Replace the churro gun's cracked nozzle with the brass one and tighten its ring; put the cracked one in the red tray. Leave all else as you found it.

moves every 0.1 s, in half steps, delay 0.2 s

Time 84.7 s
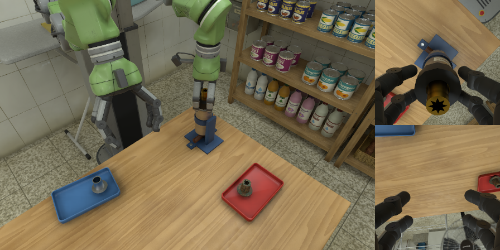C544 R469594342522591465585500553070t518457647i518543646m482543646r482457646e420575422 L510614393500600500517500599052t518534646i518466647m482466646r482534647e490562468

L500500502500388500500e502502498
Re502498498 L500498502498388500500e502504498
L500498504498388500500
L500498504500388500500
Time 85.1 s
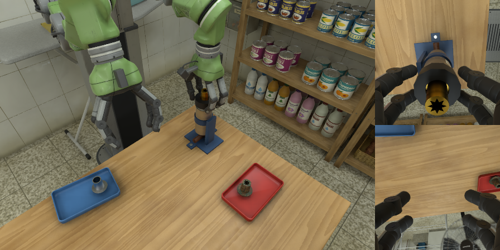C544 R469594342522591465585500553070t518457647i518543646m482543646r482457646e420575422 L510615394500600500432500574052t518534646i518466647m482466646r482534647e490562468

L500498504500388500500
L500498502500388500500
L500498502498390500500
L500498502498404500500
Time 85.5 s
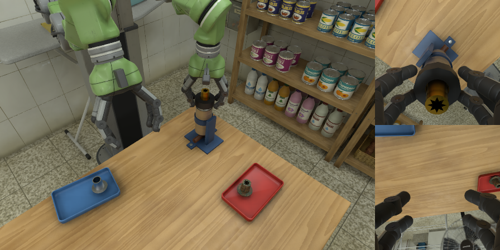C544 R469594342522591465585500553070t518457647i518543646m482543646r482457646e420575422 L510614394500600500401500512052t518534646i518466647m482466646r482534647e490559468

L500500504500420500500
L500498502500430500500
L500500504500446500500
hold
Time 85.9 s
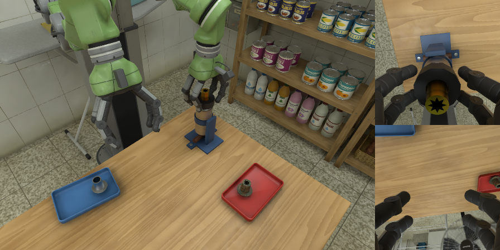C544 R469594342522591465585500553070t518457647i518543646m482543646r482457646e420575422 L510614393500600500419500442052t518534646i518466647m482466646r482534647e490555468

L500498504500494500500
hold
hold
Lt500495500i500505500m500505500r500495500
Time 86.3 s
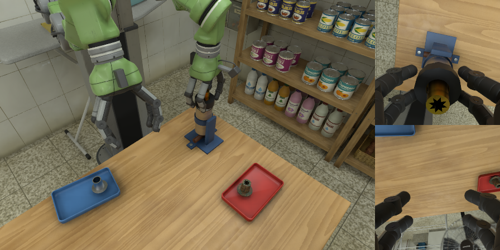C544 R469594342522591465585500553070t518457647i518543646m482543646r482457646e420575422 L510614394500600500440500420052t518534646i518466647m482466646r482534647e490555468

hold
Lt500495500i500505500r500495500
L500500502500502500500t500501500i500505500m500505500r500499500
Lt500495498i500508498m500508498r500492498
L500498502500508500500t500485496i500522494m500522494r500478494
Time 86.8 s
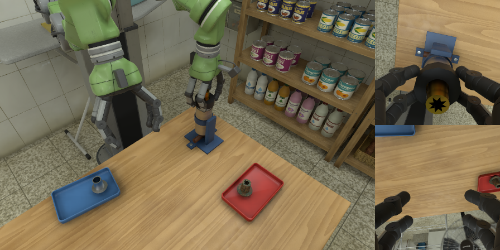C544 R469594342522591465585500553070t518457647i518543646m482543646r482457646e420575422 L510614394500600500440500420045t518530647i518469647m482470647r482530647e490555468

L500498502500546500500t500475492i500533487m500533487r500466487
L498498502498586500500t500474491i500535486m500535486r500464485
L500498502498606500500
L500498502500608500500i500535485
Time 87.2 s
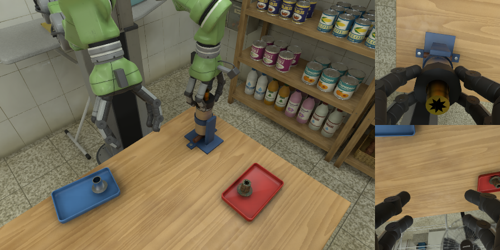C544 R469594342522591465585500553070t518457647i518543646m482543646r482457646e420575422 L510615394500600500430500429040t519528646i518472646m482472646r482528646e490556468

L500498502500610500500t499477491
L500498502500610500500
L500498502500610500500
L500498502500610500500
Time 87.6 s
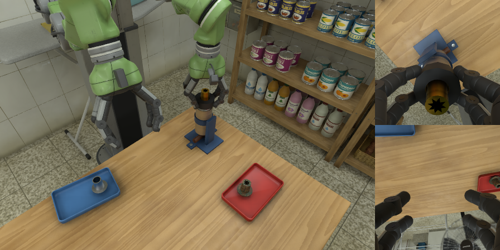C544 R469594342522591465585500553070t518457647i518543646m482543646r482457646e420575422 L510615394500600500400500499039t519527646i518472646m482472646r482527646e490559468

L500498502500610500500
L500498502500610500500
L500498502500610500500
L500498502500610500500
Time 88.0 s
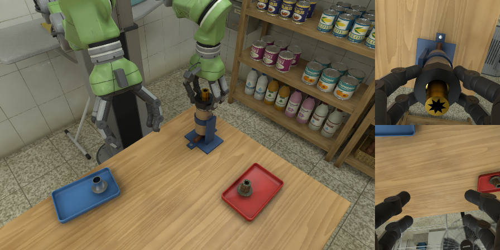C544 R469594342522591465585500553070t518457647i518543646m482543646r482457646e420575422 L510615394500600500429500570039t519527646i518472646m482472646r482527646e490563468

L498498502500610500500
L498498502500610500500
L498498502500610500500
L498498502500610500500
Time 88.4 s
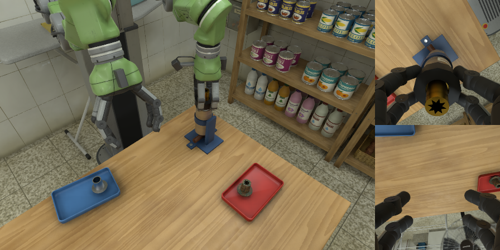C544 R469594342522591465585500553070t518457647i518543646m482543646r482457646e420575422 L510615394500600500501500600039t519527646i518472646m482472646r482527646e490567467

L498498502500610500500
L498498502500610500500
L498498504500608500500
L498498504500610500500
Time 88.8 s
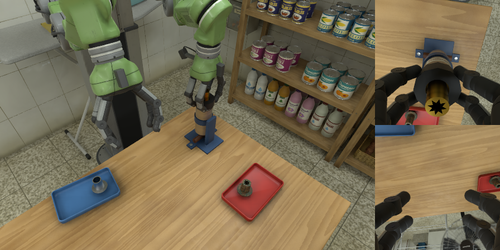C544 R469594342522591465585500553070t518457647i518543646m482543646r482457646e420575422 L510615394500600500572500569039t519527646i518472646m482472646r482527646e491570466

L500498502500610500500
L498498504500610500500e500504498
L498498504498610500500
L500498502498610500500e500504496
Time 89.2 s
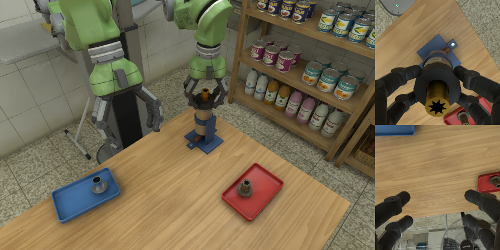C544 R469594342522591465585500553070t518457647i518543646m482543646r482457646e420575422 L510615393500600500600500496039t519527646i518472646m482472646r482527646e491574465

L500498504500610500500e500502496
L500498504500610498500e500496496
Re502506496 L500498502500610498500e500496498
L500498504498608500500
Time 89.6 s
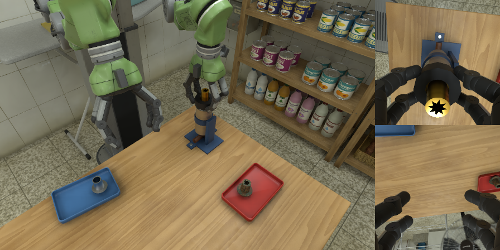C544 R469594342522591465585500553070t518457647i518543646m482543646r482457646e420574422 L510615394500600500574500433039t519527646i518472646m482472646r482527646e491574465

L500498504500610500500
L500498502500610500500
L500498502500610500500
L500498504498604500500
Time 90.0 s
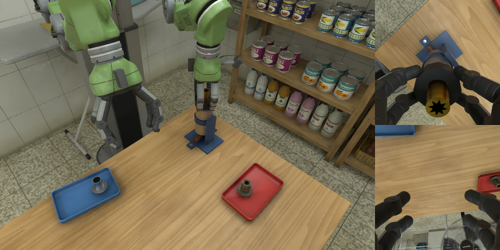C544 R469594342522591465585500553070t518457647i518543646m482543646r482457646e420575422 L510615394500600500494500400039t519527646i518472646m482473646r482527646e491575465

L500498502498580500500
L500498502500552500500
L500498502500526500500
hold
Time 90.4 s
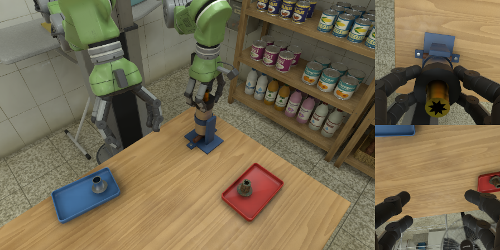C544 R469594342522591465585500553070t518457647i518543646m482543646r482457646e420575422 L510615394500600500434500425039t519527646i518472646m482473646r482527646e491579464

Li501535486m501534486r501466486
Li501535486m501534486r501466486
Lt499483494i501527490m501526490r501473490
Lt500494499i500510498m500509498r500490498
L500498502500502500500t500501500i500499500m500499500r500501500
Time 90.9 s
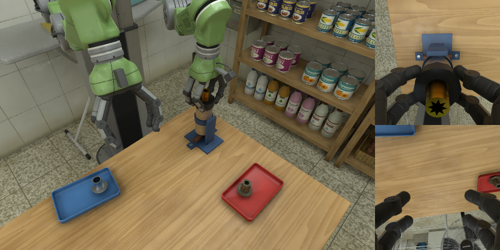C544 R469594342522591465585500553070t518457647i518543646m482543646r482457646e420575422 L510615394500600500424500435041t520528646i518471646m482472646r482528646e491580464

Lt500501500i500499500m500499500r500501500
L500498502500500500500t499502500i500499500m500499500r500501500
Lt499502500i500499500m500499500r500501500
L500494502500496500500t499506500i500495500m500494500r500506500
L500472504500490500500t499513500i500488500m500487500r500513500
L502444504498484500500t499517500i500484500m500481500r500517500
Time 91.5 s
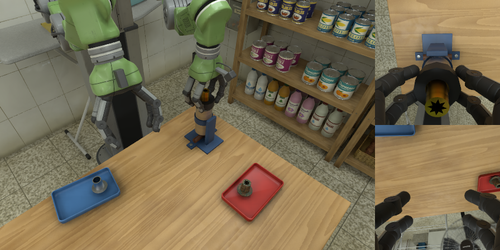C544 R469594342522591465585500553070t518457647i518543646m482543646r482457646e420575421 L510615394500600500424500435045t520530646i518469646m482470646r482530646e491579464

L508422505498474500500t500518500i500482500m500481500r500518500
L521418508500466500500t500517500i500483500m500483500r500517500
L553442516502462500500i500488500r500512500
L582474521500462500500
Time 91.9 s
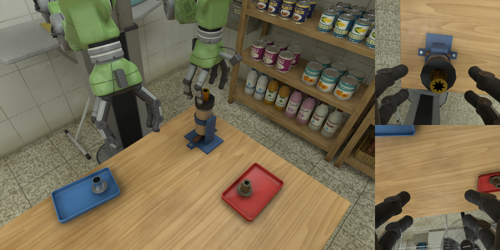C544 R469594342522591465585500553070t518457647i518543646m482543646r482457646e420575422 L511603394500600499435500424083t519550646i518451647m482450647r482549647e492571463

L600492525500460500500
L600496525500462500500
L586496521500466500500
L566496519500472500500
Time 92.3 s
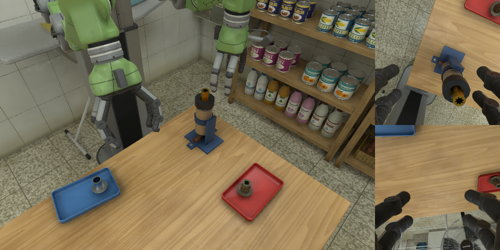C544 R469594342522591465585500553070t518457647i518543646m482543646r482457646e420575421 L529598398500600500459500409100t519558646i518442647m482442647r482558647e498563464

L537496512
hold
L498498502500500498500
hold
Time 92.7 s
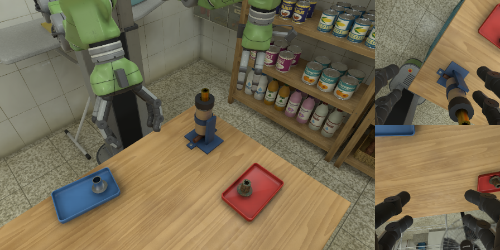C544 R470594342522591465585500553070t518457647i518543646m482543646r482457646e420575422 L541597400499600500474500403100t519558646i518442647m482442647r482558647e505561464

hold
hold
hold
L500498504
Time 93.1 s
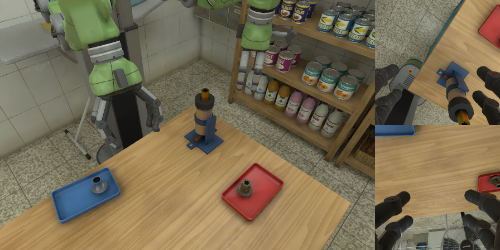C544 R469594342522591465585500553070t518457647i518543646m482543646r482457646e420575422 L540597400500600500474500403100t519558646i518442647m482442647r482558647e505561464

hold
hold
hold
hold
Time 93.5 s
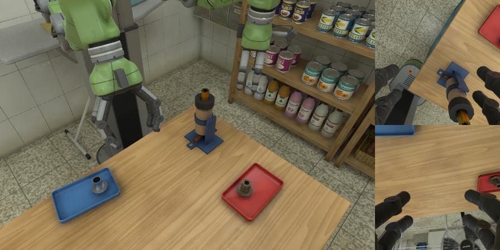C544 R469594342522591465585500553070t518457647i518543646m482543646r482457646e420575422 L541597400500600500474500403100t519558646i518442647m482442647r482558647e505561464

hold
hold
hold
hold
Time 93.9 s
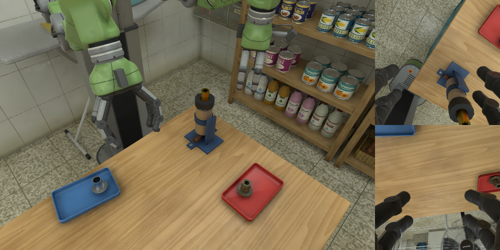C544 R469594342522591465585500553070t518457647i518543646m482543646r482457646e420575422 L540597400500600500474500403100t519558646i518442647m482442647r482558647e505561464

done
